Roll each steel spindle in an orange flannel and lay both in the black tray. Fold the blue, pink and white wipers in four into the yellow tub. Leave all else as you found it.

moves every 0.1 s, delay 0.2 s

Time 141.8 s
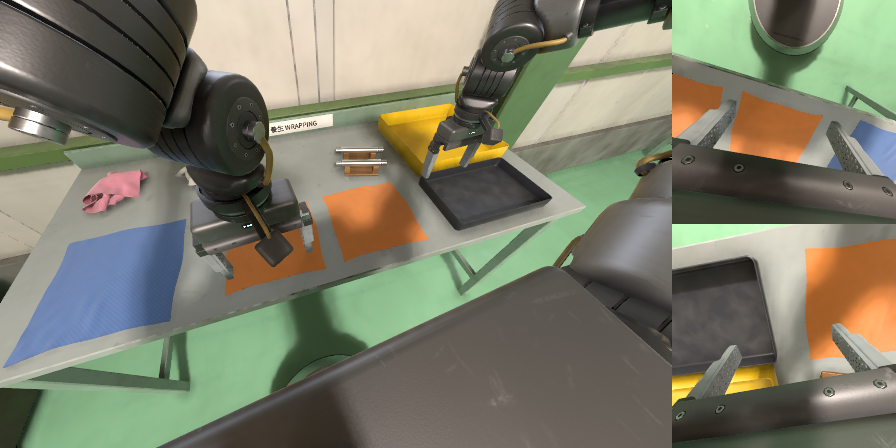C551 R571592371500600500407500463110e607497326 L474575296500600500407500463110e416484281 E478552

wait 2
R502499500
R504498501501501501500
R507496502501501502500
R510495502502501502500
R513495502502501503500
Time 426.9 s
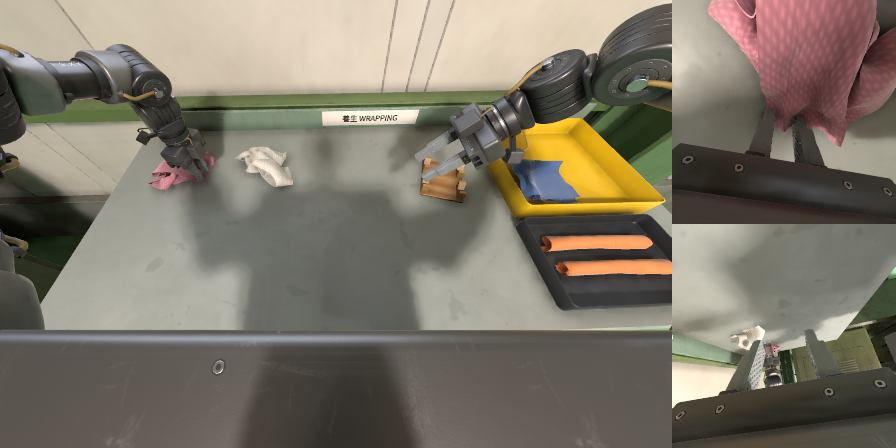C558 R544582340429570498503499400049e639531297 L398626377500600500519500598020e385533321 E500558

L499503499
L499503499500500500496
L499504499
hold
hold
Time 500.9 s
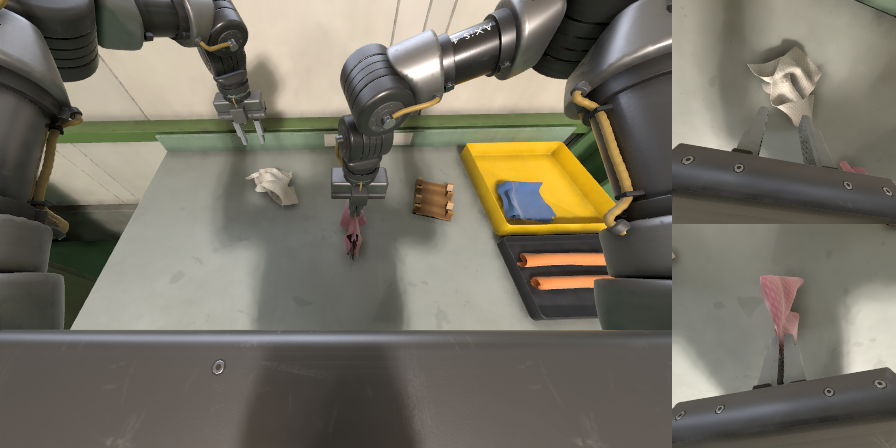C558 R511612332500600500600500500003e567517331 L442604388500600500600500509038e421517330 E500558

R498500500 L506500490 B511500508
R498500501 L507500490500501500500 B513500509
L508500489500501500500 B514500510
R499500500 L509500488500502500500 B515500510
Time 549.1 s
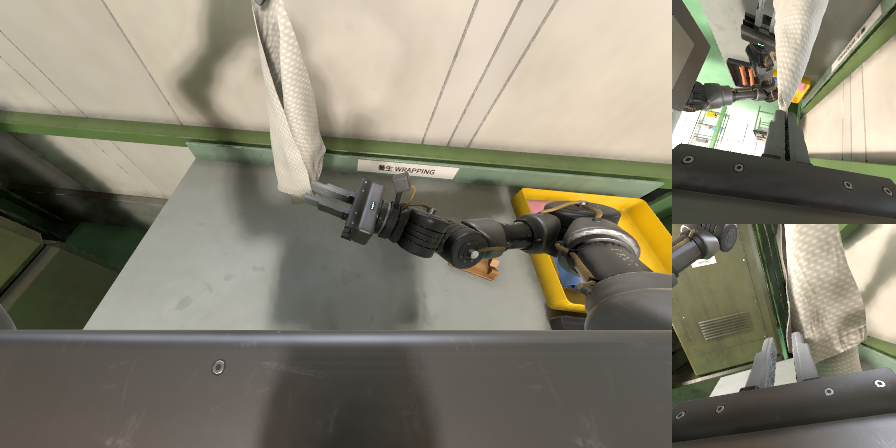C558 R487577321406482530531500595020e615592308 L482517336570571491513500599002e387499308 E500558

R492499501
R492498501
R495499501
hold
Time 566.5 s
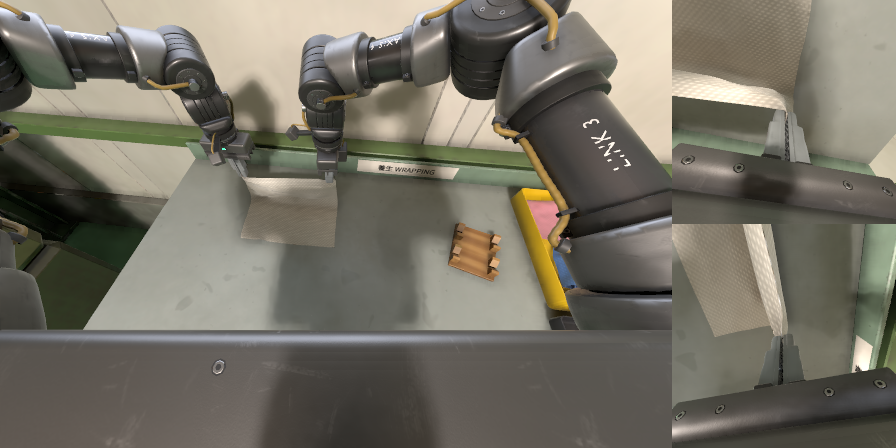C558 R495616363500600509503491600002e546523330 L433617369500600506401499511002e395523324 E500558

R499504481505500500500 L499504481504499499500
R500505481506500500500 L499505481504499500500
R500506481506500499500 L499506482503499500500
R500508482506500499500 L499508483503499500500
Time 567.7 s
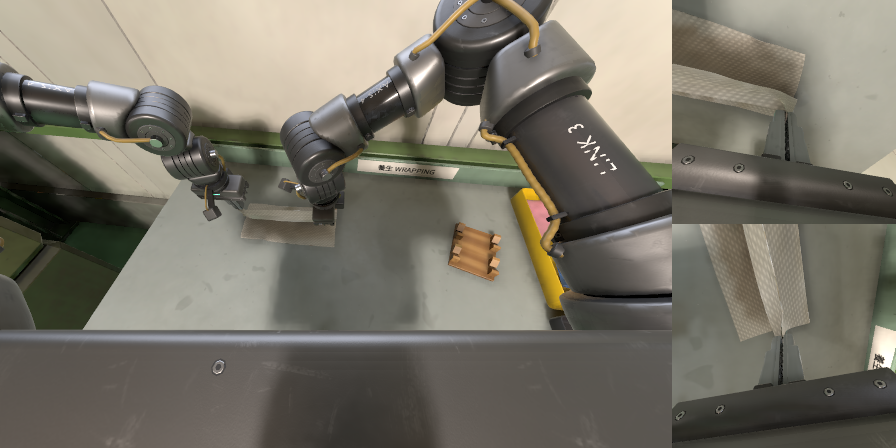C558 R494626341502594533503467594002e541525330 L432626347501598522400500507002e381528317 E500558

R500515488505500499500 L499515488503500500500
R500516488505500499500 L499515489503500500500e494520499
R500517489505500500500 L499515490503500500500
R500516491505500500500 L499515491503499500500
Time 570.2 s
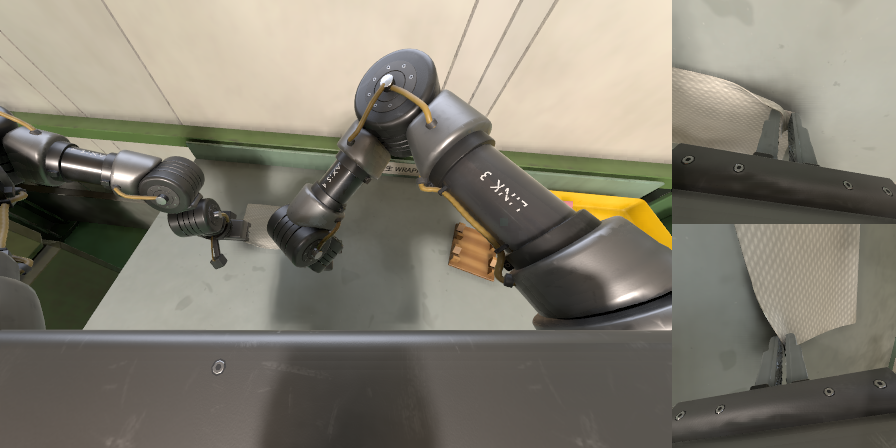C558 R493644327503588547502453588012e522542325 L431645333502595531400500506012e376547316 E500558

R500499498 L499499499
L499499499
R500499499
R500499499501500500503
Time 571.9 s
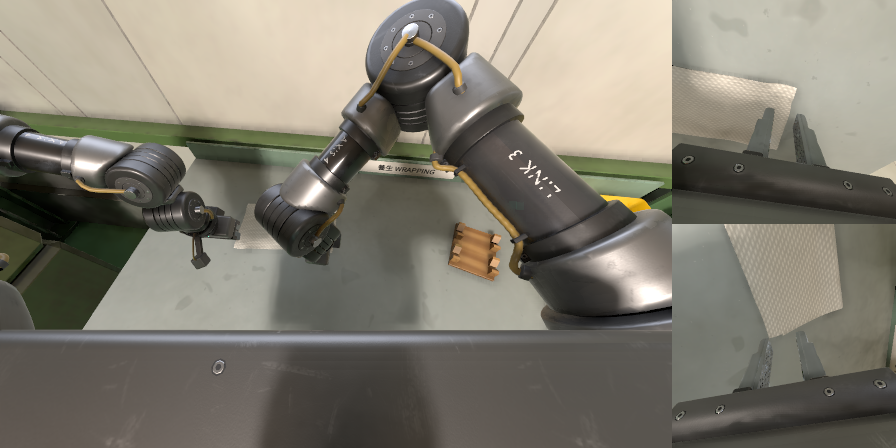C558 R493631324506591540516460590030e525530325 L427634329502596528401499510025e372538312 E500558

R500478506492516505500e520480502 L481478495493509502503
R499478506492516504504 L481478495493509502500
R499478506491515504500 L481478495494509502500e488484480
R499478506491515505504e519485501 L481478496494509502500
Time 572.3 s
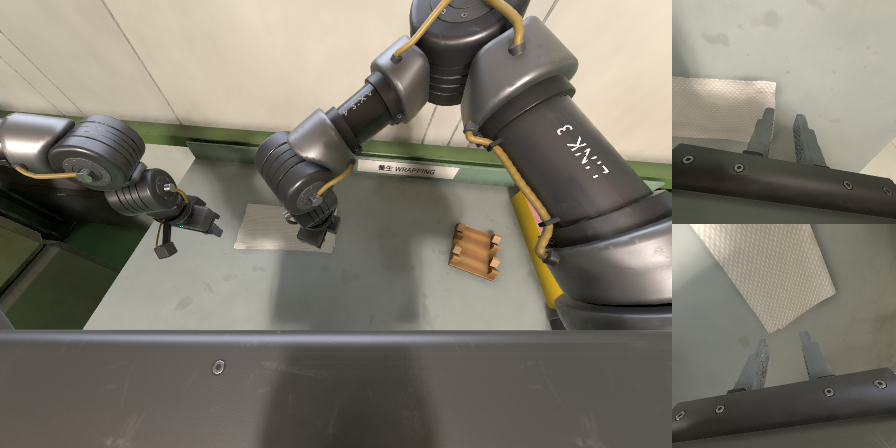C558 R492622326507596527538473588038e534522327 L419624326503598519403498523025e363531302 E500558

R499479506491515505500e518485500 L481478496493509502500
R499479506491516504503 L481478495493509502500
R499479506492515504500 L482479495494508502500
R499482504493513504500 L484482496495507502503
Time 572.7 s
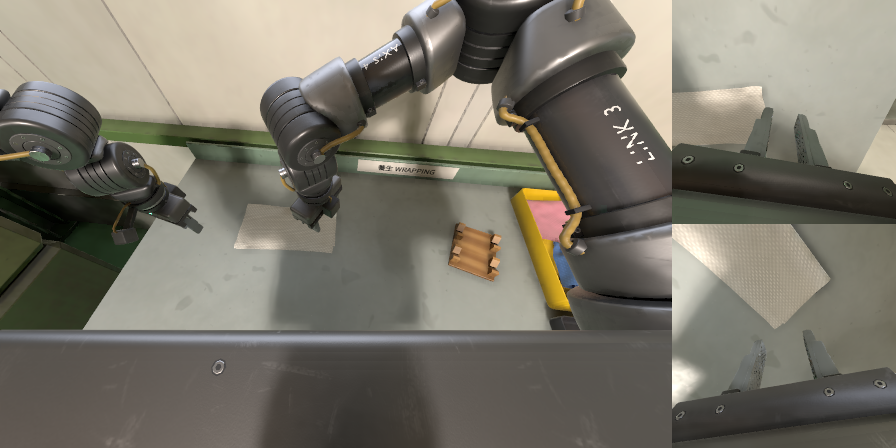C558 R492613329505599513558487580046e542516327 L411615325502599510407499536028e358526293 E500558

R499486504495510503500 L487486497496506502500
R499490503496507502500 L492490498497504501500
R500495501 L495495499498502501500
R500498500
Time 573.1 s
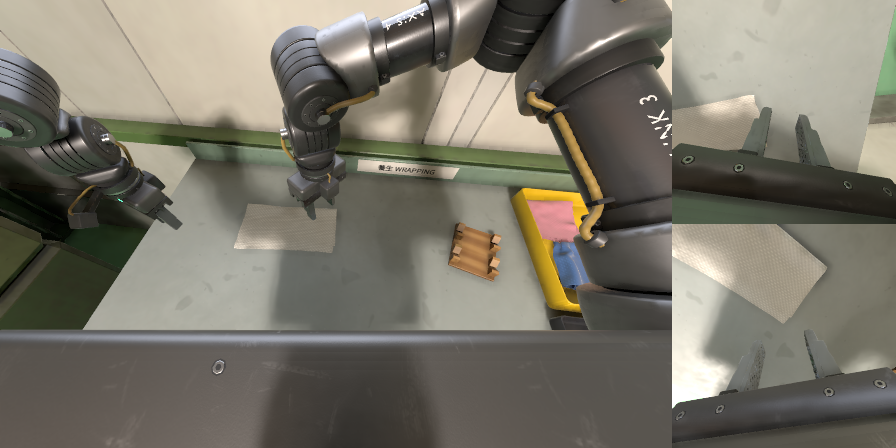C558 R491605331501600502573498568049e548514328 L404608323501600502411500546031e356522288 E500558

L500500500
hold
hold
hold
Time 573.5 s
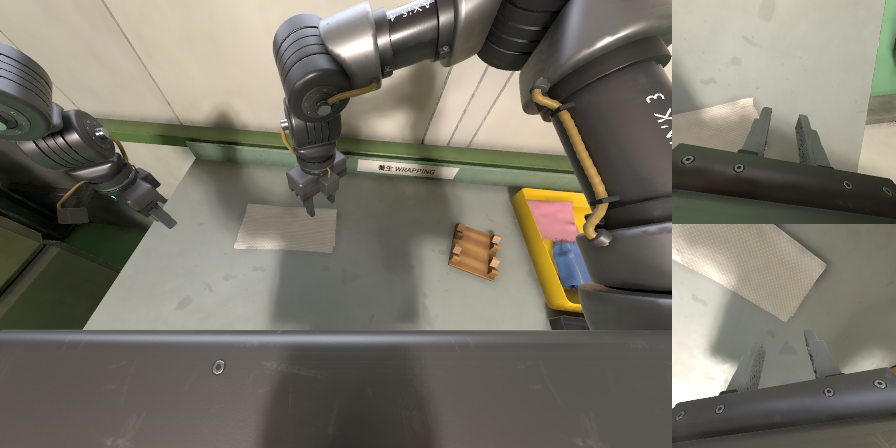C558 R491604331500600500575500566049e549514328 L403606323500600500412500547031e356522288 E500558

B500500505
B500500520
L499500499 B500500537
R498500499 B500500548
B500500546
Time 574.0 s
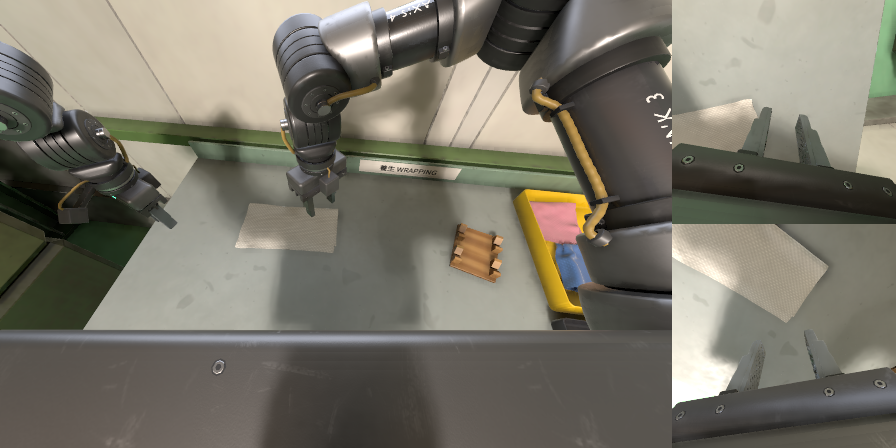C558 R491604331500600500575500566049e548514328 L403606323500600500412499547031e356522288 E500558

B500500533
B500500515
R504500501 L504499501
hold
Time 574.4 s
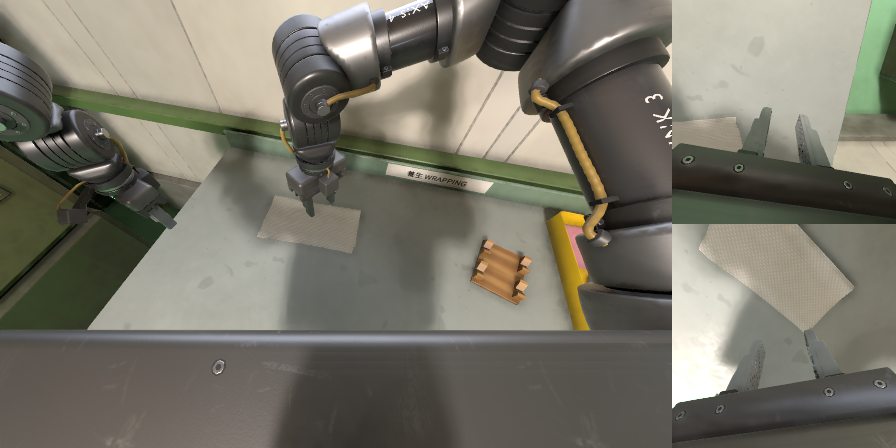C558 R491604331501600500575499566049e550514328 L403607323500600501412500547031e357522288 E500558

hold
hold
R499500500500501500503
R499504503500504500500
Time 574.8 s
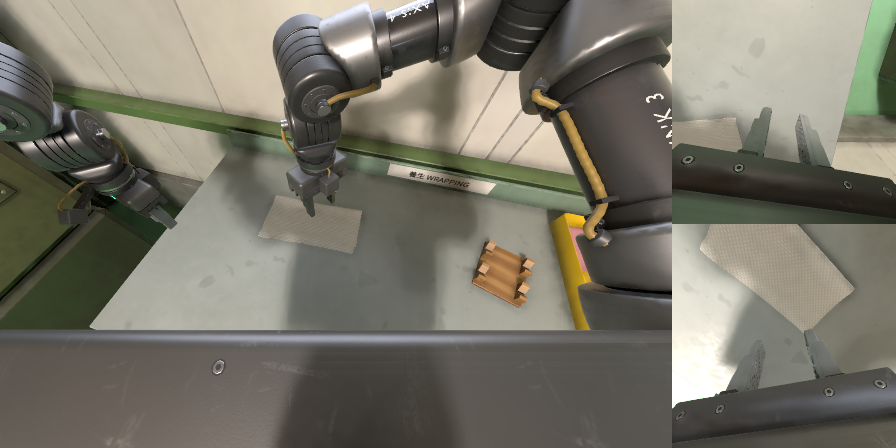C558 R491604331500600500575500566049e548514328 L403606322500600500412499547031e356522288 E500558

R498509506500508500500
R496515509500512500500
R494519511500515500504
R493520512500517500500
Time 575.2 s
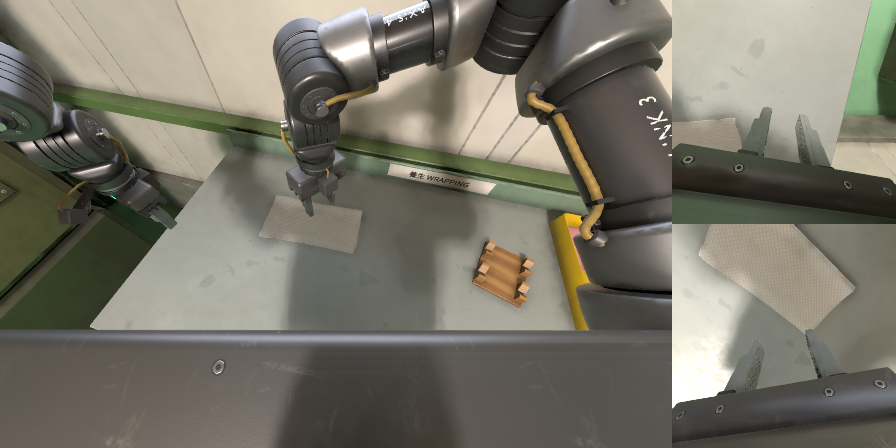C558 R491606332500600500579500562052e548515329 L403606323500600500412500547031e356522288 E500558

R493520512500518500500
R494520512500518500500
R495520512501517500504
R494520512501517500500
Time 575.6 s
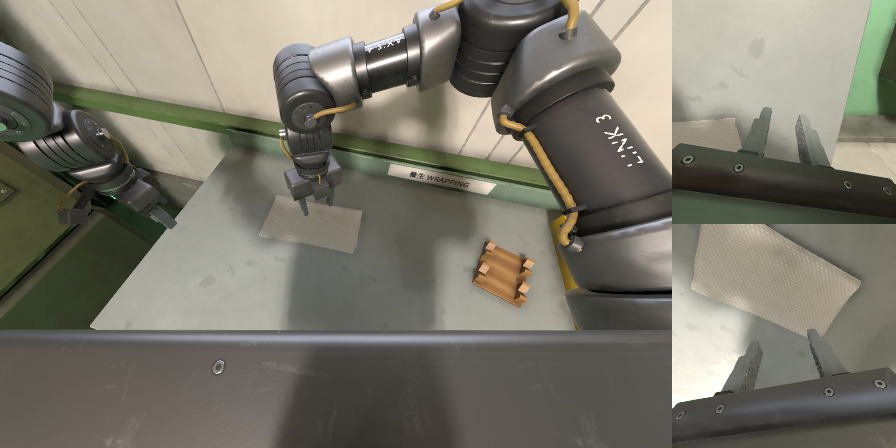C558 R488614337501600500591500541056e545523330 L403606322500600500412500547031e356522288 E500558

R493520512501517500500
R493519512500517501500
R494520512500517501505
R494520512500517500500
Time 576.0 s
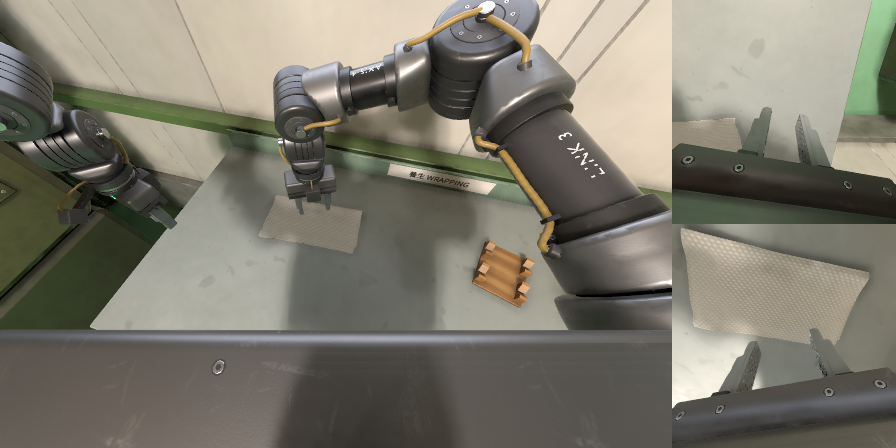C558 R485622342501600500598499517060e541531331 L403606322500600500412500547031e356522288 E500558

R494520512501517500500
R494524511501516500500
R495528509500513500500
R497529506500508500500
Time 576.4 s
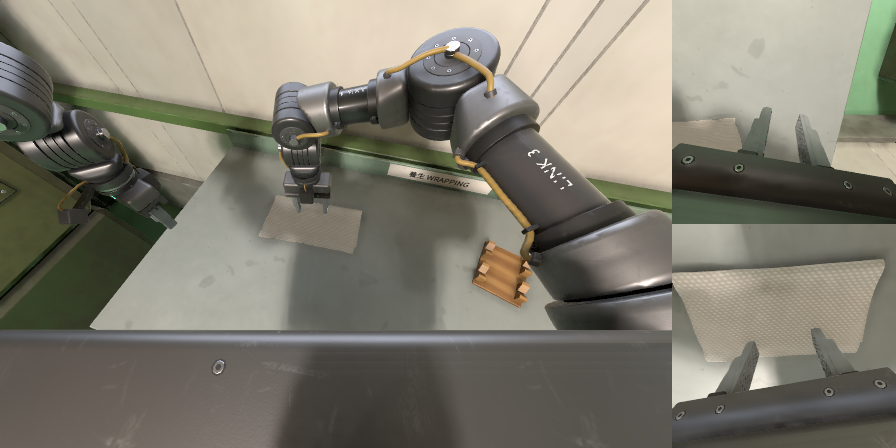C558 R483631348500600500600500492065e537539331 L403606322500600500412500547031e356522288 E500558

R499527503
R500522500501501500500
R500516500
R500508500
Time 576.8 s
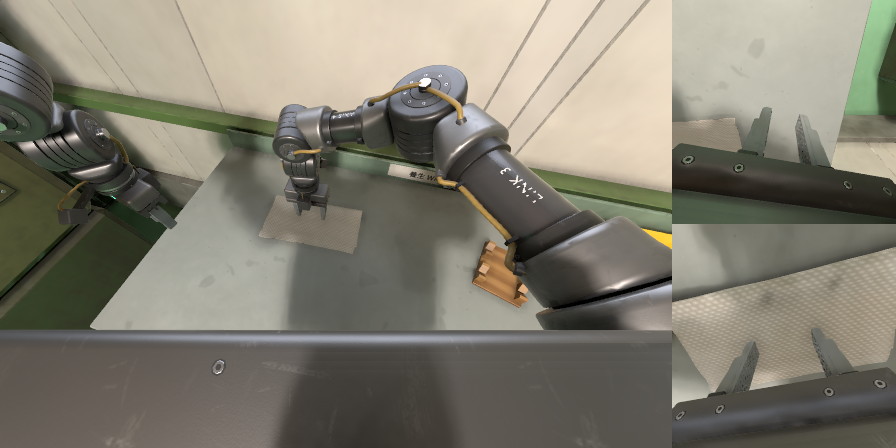C558 R481643350501600500598499479065e533549330 L403606322500600500412500547031e356522288 E500558

hold
hold
hold
hold
R501502500
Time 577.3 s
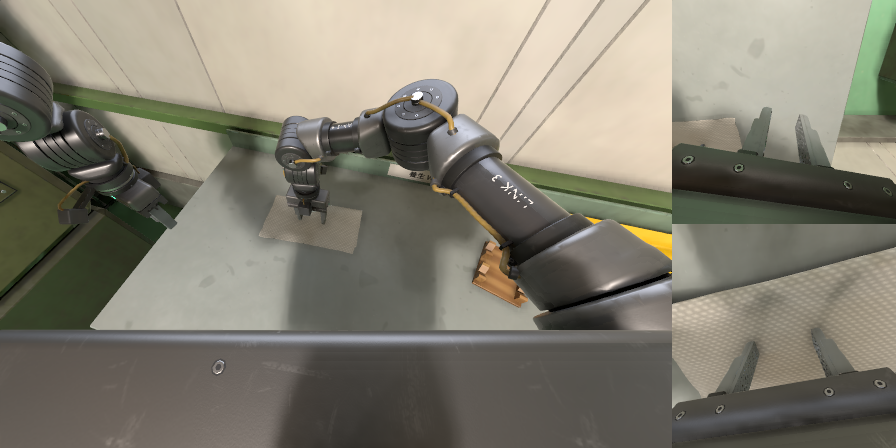C558 R481647350501600500598500479065e532552330 L403606323500600500412500547031e356522288 E500558

R500505500499500501500
R500506500
R500504499
R500503499
hold
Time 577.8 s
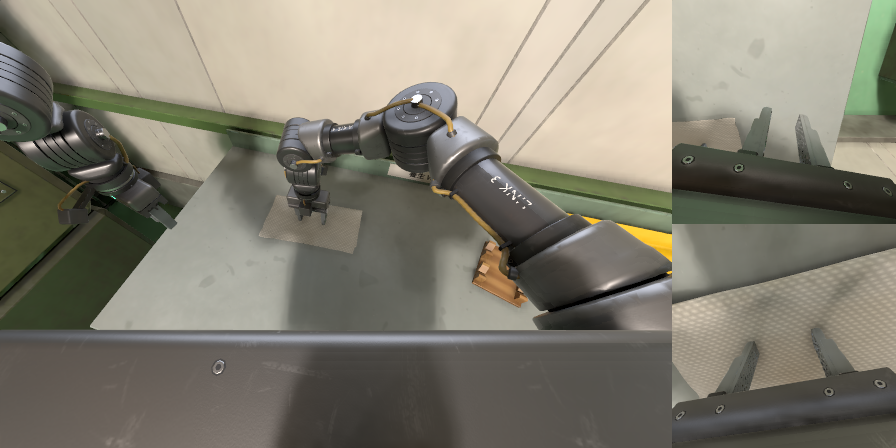C558 R481648350500600499598500479065e533553330 L403606323500600500412500547031e356522288 E500558

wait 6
R500502499500500500495
hold
R500503499
hold
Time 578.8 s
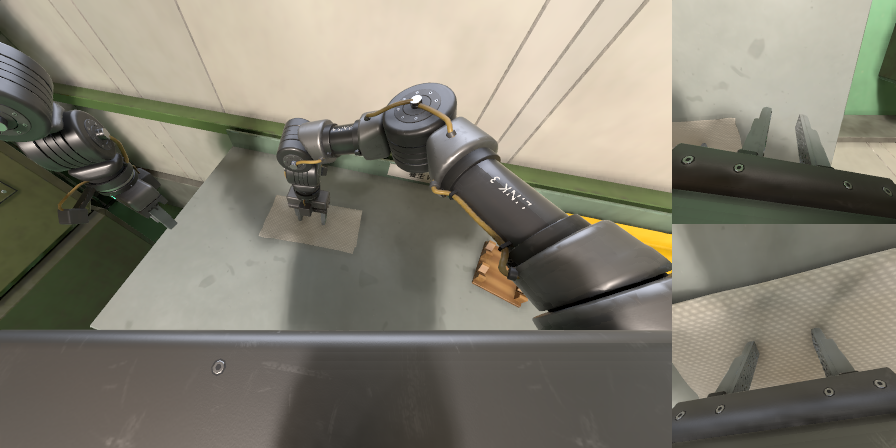C558 R481648350500600500598500479065e533553330 L403606323500600501412500547031e356522288 E500558

R501503499500500500494
R501502500
R500503500
hold
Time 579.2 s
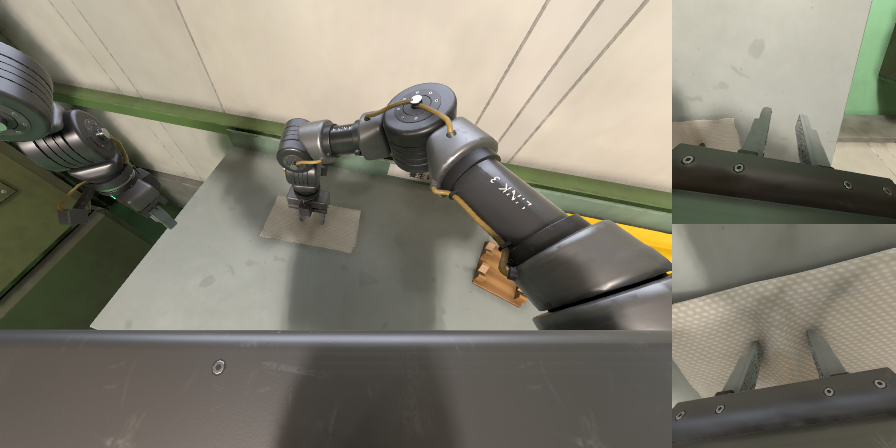C558 R481648350500600500598500479054e533553330 L403606323500600501412500547031e356522288 E500558

R500502500500500500494
hold
R500503499
hold
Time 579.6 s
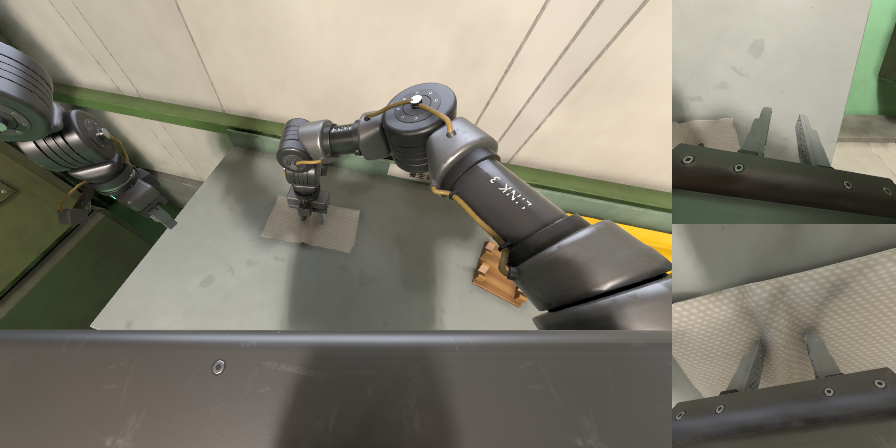C558 R481648350500600500598500479048e533553330 L403606323500600501412500547031e356522288 E500558

R500503499499500501494
R500503500
R501503500500500500500
hold
R500502500500500500494
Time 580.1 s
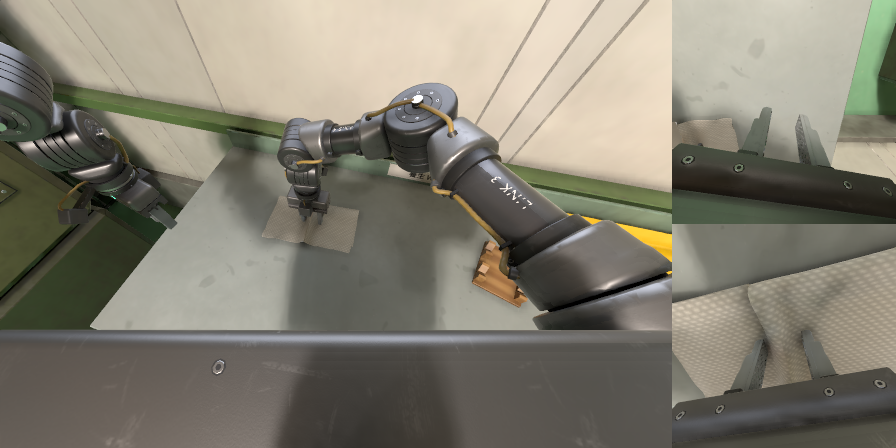C558 R481648350499600500598501479042e533553330 L403606323500600501412500547031e356522288 E500558

hold
R500503499
hold
hold
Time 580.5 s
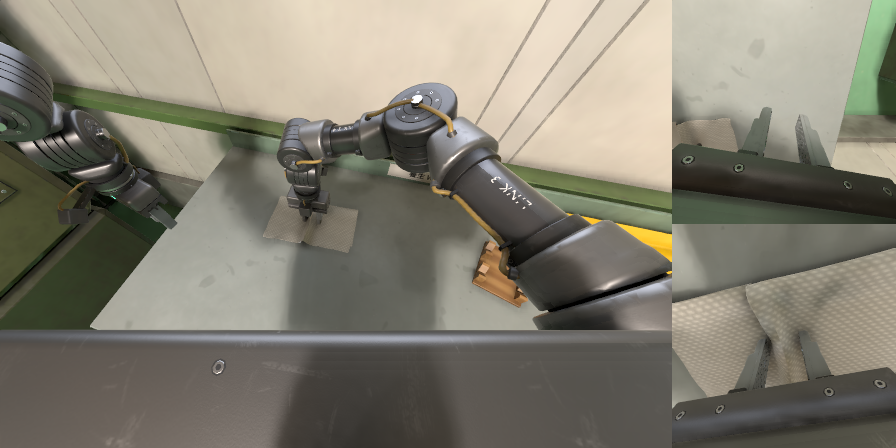C558 R481648350500600500598500479036e533553330 L403606323500600500412500547031e356522288 E500558

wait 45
R500502500500500500494
hold
R500503500
hold
hold
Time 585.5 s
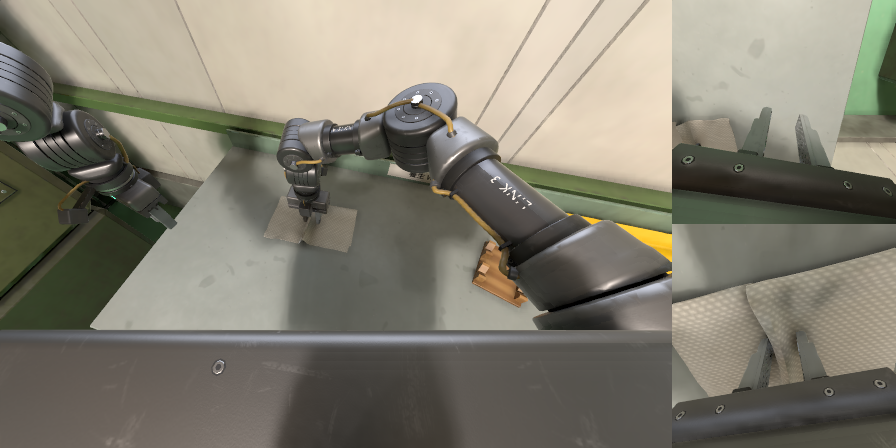C558 R481648350500600500598500478030e533553330 L403606323500600500412500547031e356522288 E500558

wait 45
R500502500500500500493
hold
R500503499
hold
R501503499499500500494
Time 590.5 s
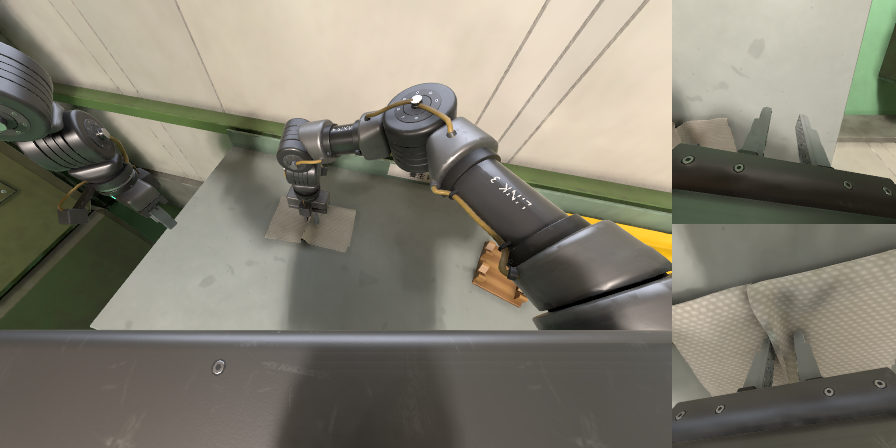C558 R481648350500600500598500478024e533553330 L403606323500600500412500547031e356522288 E500558

hold
hold
hold
R500503500500500500493
hold
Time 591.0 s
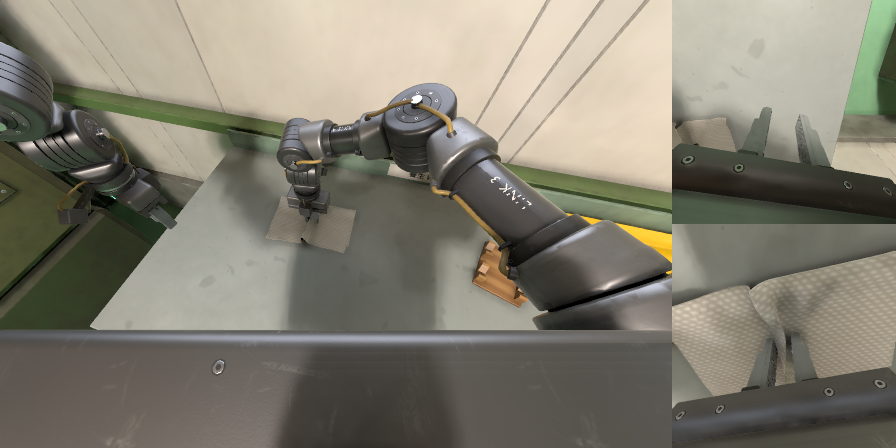C558 R481648350500600500598500478018e533553330 L403606323500600501412500547031e356522288 E500558

hold
R501503499
R501503499500500500496
hold
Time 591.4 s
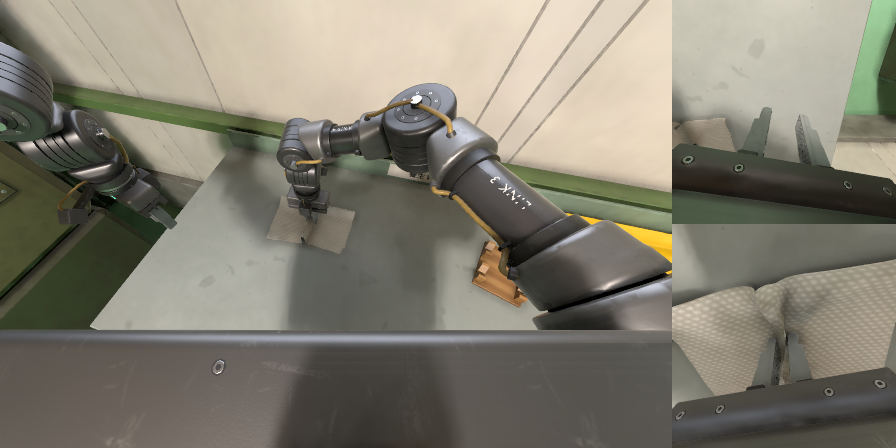C558 R481648351500600500598500478012e533553330 L403606323500600501412500547031e356522288 E500558

R500502500
hold
R500503500500500500495
hold
hold
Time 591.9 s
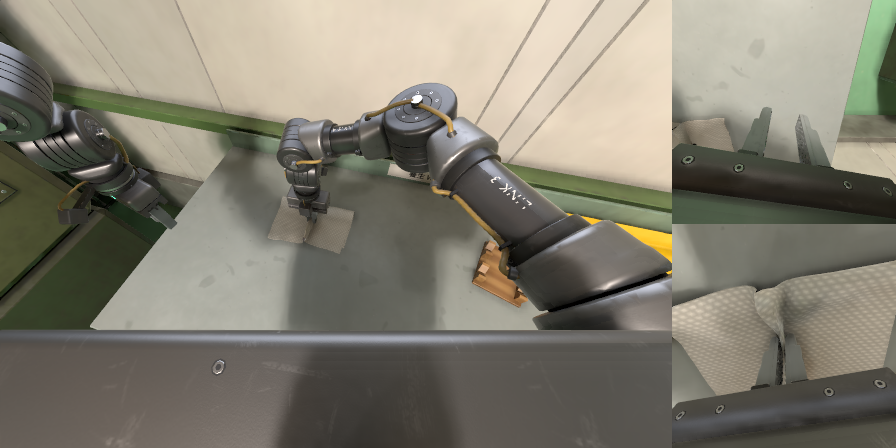C558 R481648350500600500598500478003e533553330 L403606323500600500412500547031e356522288 E500558

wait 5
R501496500
R501488500
R500479500
R500472499
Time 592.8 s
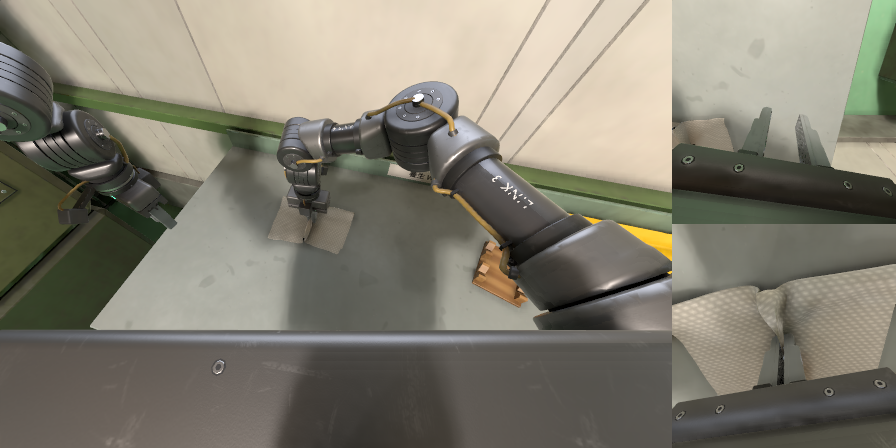C558 R481647350500600500598500478003e533553330 L403606322500600500412500547031e356522288 E500558

R500469499499499500500
R501469500
R501470500500500500500e504476500
R503469500500501500500e504471499
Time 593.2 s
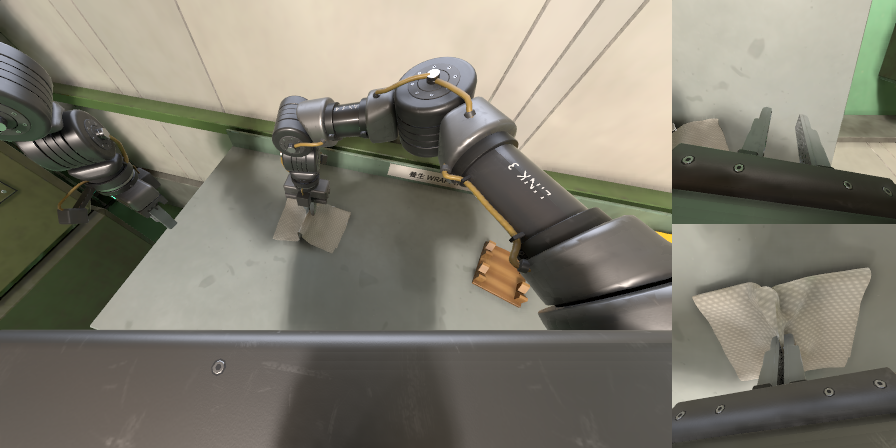C558 R481636350500600500598500479003e535546331 L403606323500600500412500547031e356522288 E500558

R505469499500502500500e504470498
R507470498500503500500
R508472498500503500500e509474498
R510471498499504500500e509472497
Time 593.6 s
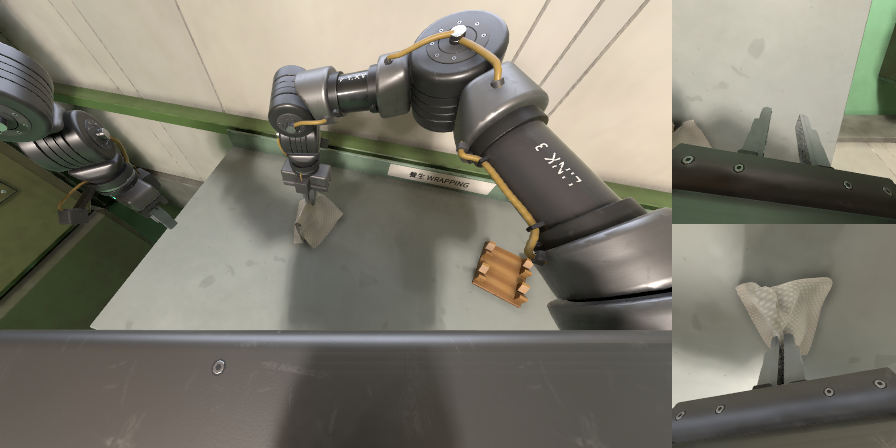C558 R483623350500600500597500477003e537534331 L403606323500600500412500547031e356522288 E500558

R511471498499504500500
R512472498500504500500e512475496
R514473498500505500500e513473495
R516474497500506500500e516477496
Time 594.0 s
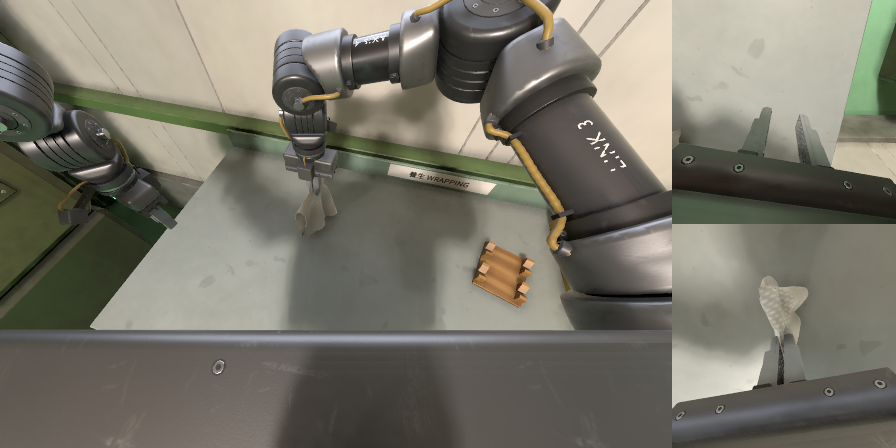C558 R487611349500600500596500472003e542524330 L403607323500600500412500547031e356522288 E500558

R520478496499507500500e521483498
R524483495499507500500e524486499
R527488495500508500500e526483497
R529492494500509500500e527485497
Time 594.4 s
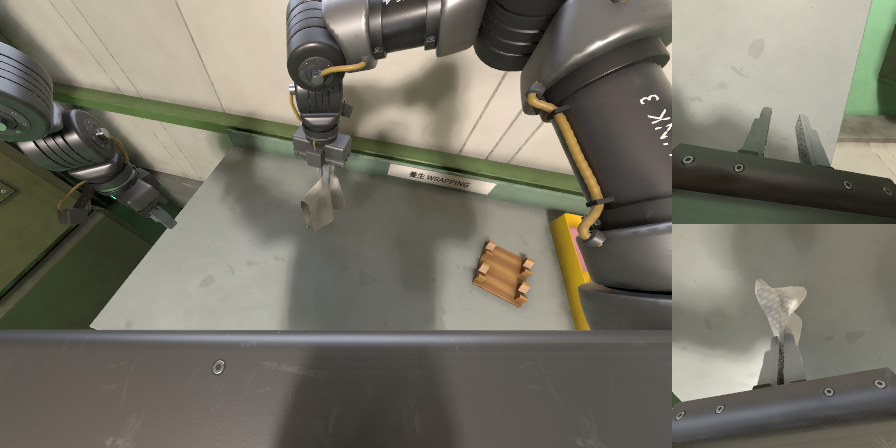C558 R494601348500600499593500463003e549514328 L403606323500600500412500547031e356522288 E500558

R530494494500509500500e528490498
R530495494500508500500
R530496494500508499500
R530496494499509499500
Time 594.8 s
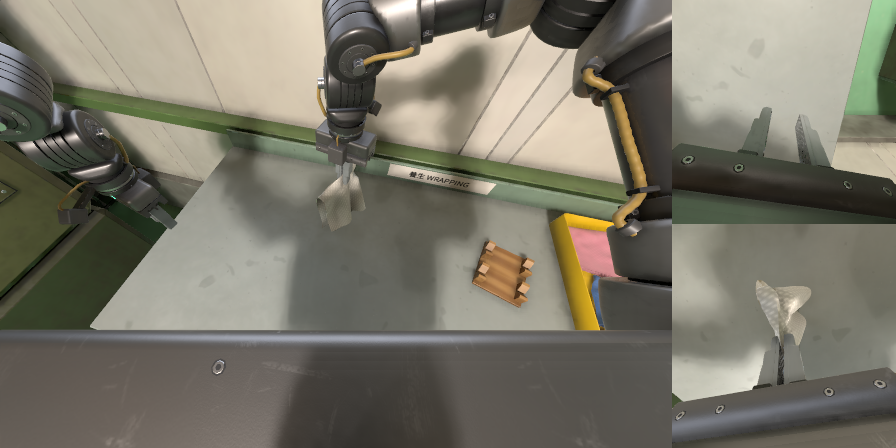C558 R506598346499600500588501452003e561508327 L403606323500600500412500547031e356522288 E500558

R529495494499509500500
R529495494500508500500
R530496494500508500500
R530496494500509500500
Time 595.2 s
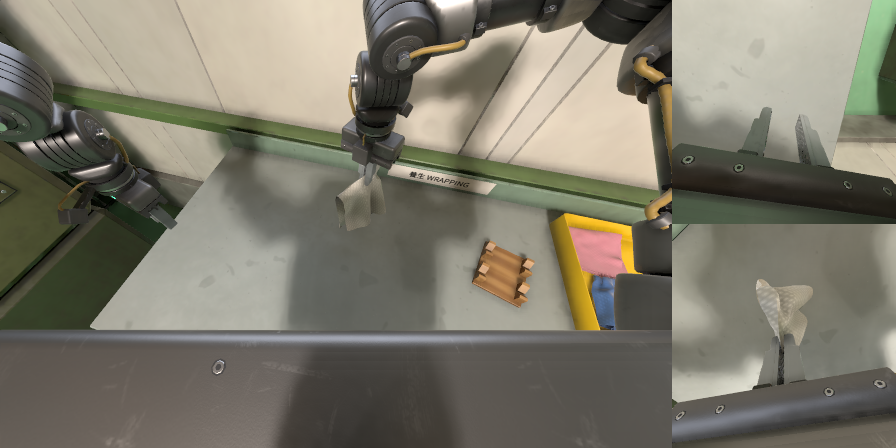C558 R518596343500600500581500442003e573507326 L403607322500600500412500547031e356522288 E500558

R530496494499509500500
R530496494499508499500e527496491
R530496494500508499500e525492488
R529495494500509500500e523487485
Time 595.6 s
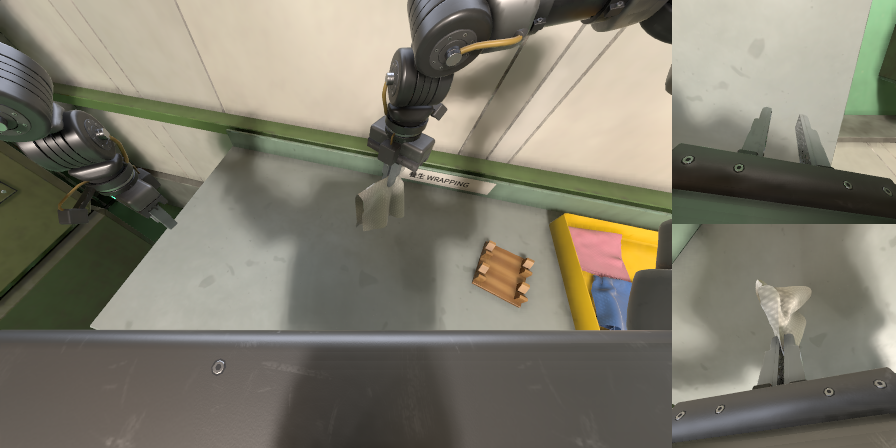C558 R531594341499600499574500432003e586506324 L403606322500600500412500547031e356522288 E500558

R527496494500508500500e521489486
R524496495500507500500e519495489
R519497496500505500500e517499492
R514498498500504500500e512499494
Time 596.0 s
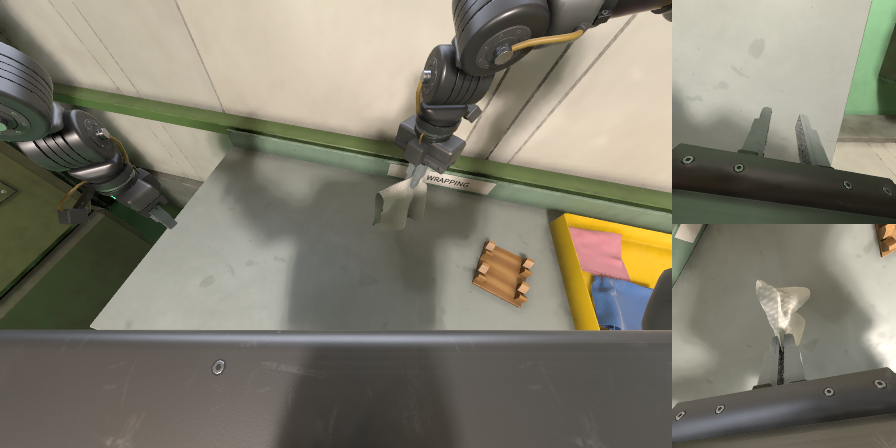C558 R543592338500600500565500424003e596502318 L403606323500600500412500547031e356522288 E500558

R507499499
hold
hold
hold
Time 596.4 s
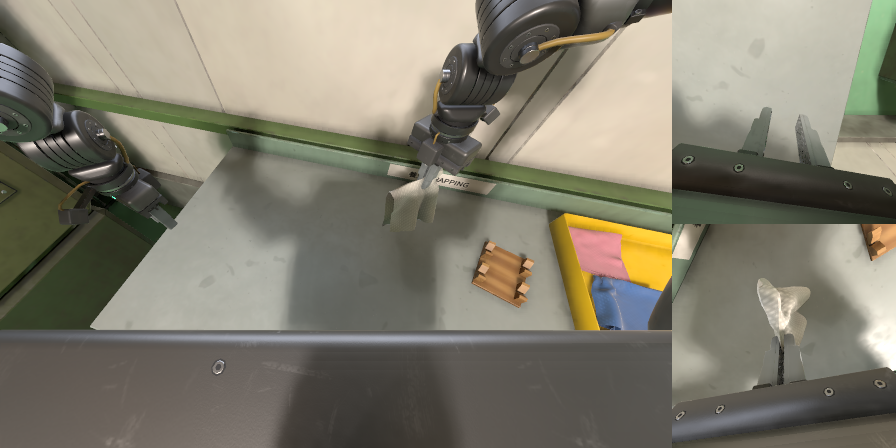C558 R548592337500600500562500421003e602502315 L403607322500600500412500547031e356522288 E500558

R500500500500501500500
hold
hold
hold
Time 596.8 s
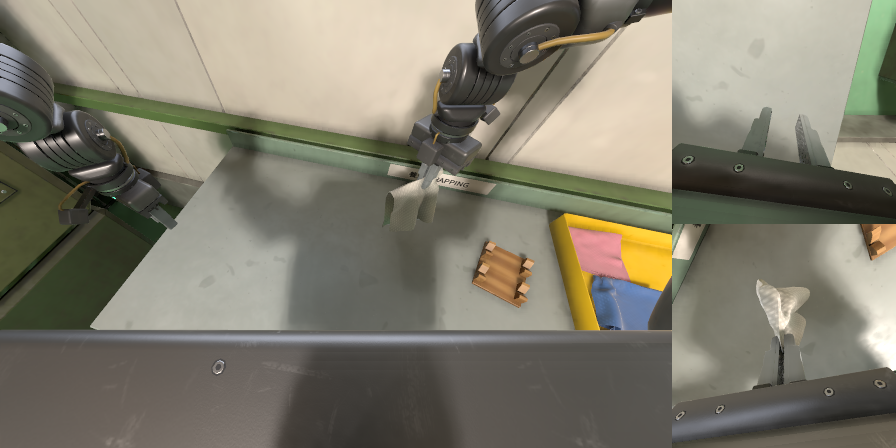C558 R548592337500600500561500421003e602502315 L403607322500600500412500547031e356522288 E500558

hold
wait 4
E496499
E478494
E449486
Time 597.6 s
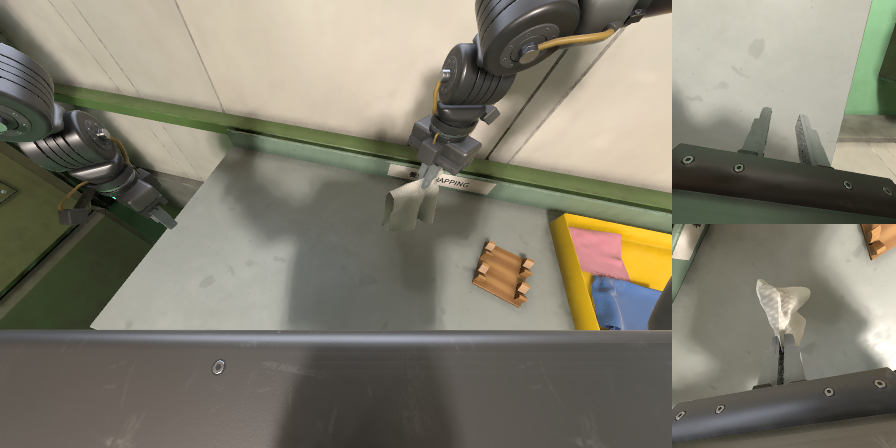C558 R547592337500600500561500421003e602502316 L403607322500600500412500547031e356522288 E500558

E414476
E384468
E365463
E359461
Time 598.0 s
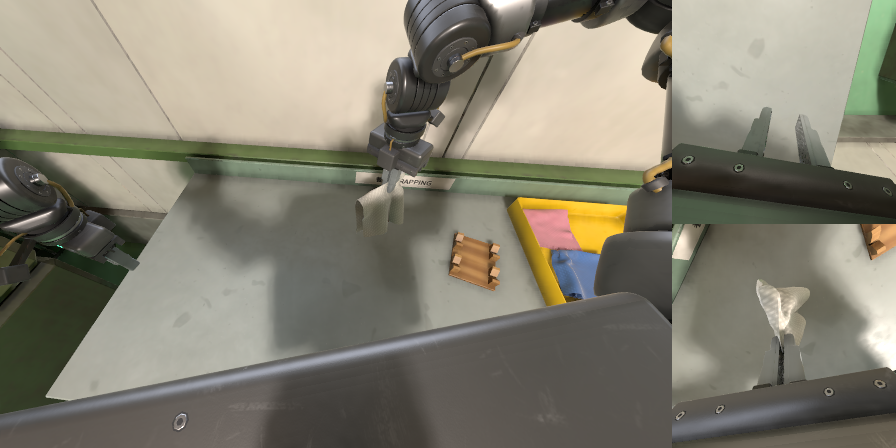C554 R523593344500600500578500437003e581503336 L386608297500600500403500526031e348523252 E487554

E368464
E391470
E425479
hold
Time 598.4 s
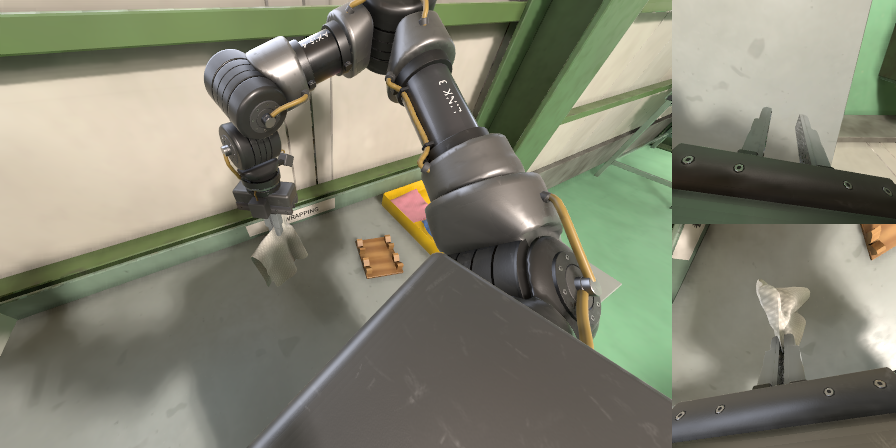C545 R459595337500600500600500491003e512505361 L371610222499600500405500468031e363525164 E453545

hold
hold
hold
hold
